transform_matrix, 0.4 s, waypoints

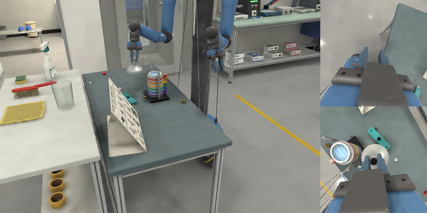R 479 -319 249, 41 12 -90, 31 -95 1, 24. L 486 255 254, 29 33 -90, 74 -67 -1, 34. Base. Camera 1976 510 822, -80 -35 -48, -39 92 -2
right matrix: 0.859 0.305 0.411 0.479 0.280 -0.952 0.122 -0.319 0.429 0.011 -0.903 0.249; gripper: 0.024
left matrix: 0.605 0.742 0.290 0.486 0.664 -0.671 0.330 0.255 0.440 -0.007 -0.898 0.254; gripper: 0.034
base: 0.000 0.000 0.000

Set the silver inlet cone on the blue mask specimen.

right matrix: 0.879 0.208 0.430 0.504 0.188 -0.978 0.090 -0.237 0.439 0.002 -0.899 0.291; gripper: 0.020
left matrix: 0.605 0.742 0.290 0.486 0.664 -0.671 0.329 0.255 0.439 -0.006 -0.898 0.254
